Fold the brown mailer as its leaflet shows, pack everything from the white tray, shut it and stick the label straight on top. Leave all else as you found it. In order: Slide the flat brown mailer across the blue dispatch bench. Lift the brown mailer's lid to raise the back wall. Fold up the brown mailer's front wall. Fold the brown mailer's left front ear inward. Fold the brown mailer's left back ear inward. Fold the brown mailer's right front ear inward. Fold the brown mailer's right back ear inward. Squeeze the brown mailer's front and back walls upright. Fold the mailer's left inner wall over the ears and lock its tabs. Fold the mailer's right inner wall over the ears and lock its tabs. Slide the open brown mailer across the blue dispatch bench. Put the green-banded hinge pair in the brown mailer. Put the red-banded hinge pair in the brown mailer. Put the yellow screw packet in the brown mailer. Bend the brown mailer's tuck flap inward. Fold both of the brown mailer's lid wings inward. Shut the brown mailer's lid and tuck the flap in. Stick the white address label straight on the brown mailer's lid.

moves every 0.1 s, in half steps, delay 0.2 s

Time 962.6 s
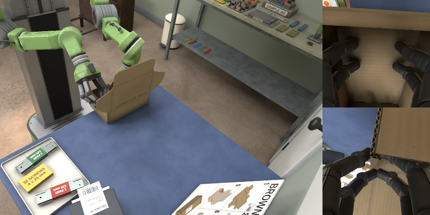C545 R469661402550562440565518574004t518489646i518509646m482506646r482496646e364638459 L493674426500600500572500430052t518534647i518466647m482466647r482535646e459622494

R502530496512504518500m500483492r500515492 Lr500495500
R501532496510502515500m500483492
Rm500483492 Lm500499500
R498530498t500512495r500513495 Lr500494500
Rr500513495
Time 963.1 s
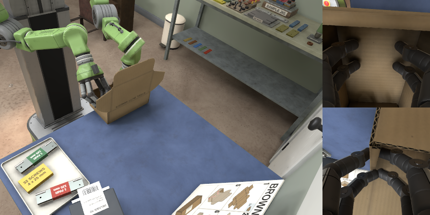C545 R470662402543571445565519574004t518489646i518509646m482508647r482498644e372637457 L493674426500600500572500430052t518534647i518466647m482467647r482535647e459622494

hold
Lt501500500
R498530498503500504500i500482492m500482491r500514494
R498524498500502498500t500521489i500471483m500470482r500525486 Li500498500
R496518499495506491500t500530482i500460472m500460470r500535474 Lr500494500
R496510501492510485500i500460471m500460469
R498502502492510483500t500527484i500463475m500462473r500532477 Lr500494500
R500498502494508485500t500513494i500482491m500481490r500516491 Lt499500500m500501500
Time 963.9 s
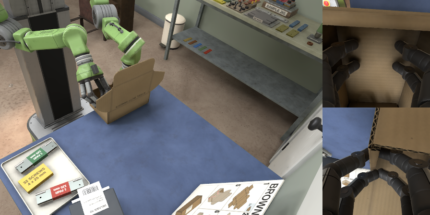C545 R470662402544569442567518572003t518489646i518509646m482508647r482499643e370638457 L493674426500600500572500430052t519534647i518466647m482466646r482535647e459623494

Rt500499500i500500501m500500501r500500501 Lr500494500
Rt500499500i500501500m500501500r500499500
Rt500499500i500502500m500501500r500498500 Lt500501499i500499500
Rt500499499i500502499m500501499r500498499
R500500500t500497499i500504499m500503499r500497499 Lt500502500
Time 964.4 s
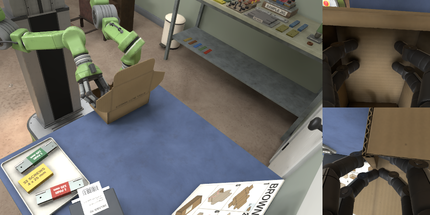C545 R469661402547562437572514568007t518487647i518510646m482510648r482497645e366639458 L493674426500600500572500430052t518533647i518466647m482465646r482534647e459623494

R500500500t500490499i500510500m500511499r500486501
Rt500485500i500515501m500516499r500480502 Lm500502500
Rt500486501i500515501m500516500r500479503 Lt500502500
Rt500494501
Ri500506500r500492500 Lt500502500
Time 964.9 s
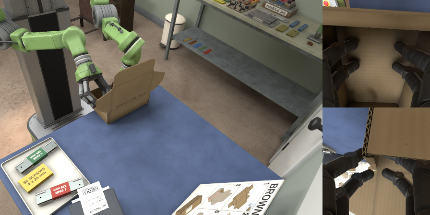C545 R469661402547562437572514568027t518476646i518519646m482519646r482485645e366638458 L493674426500600500572500430052t518534646i518466646m482465646r482534647e459623494

Rr500496500
Rr500498500 Li500500501
Rm500501500
R498494500515502510500 Lm500503500
R496484499537504523500
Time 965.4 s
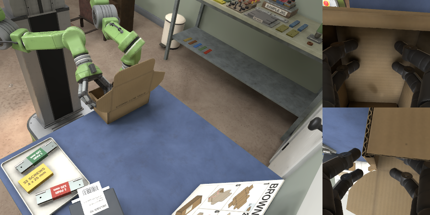C545 R469661402547562437572514568044t518470647i518530646m482529647r482470646e366638458 L493674426500600500572500430052t518534647i518466647m482466646r482534647e459623494

R496474499554504533500 Lm500500501
R496472499558502538500 Lt501503500i500499500m500498500
R493472493556496537500 L499514506502502500500t501507500i500496500m500495500r500498501
R486472482552490537500 L503508506i500495500m500494500
R471472460538474535500 L505502505502504500500t500507500m500494500r500499501
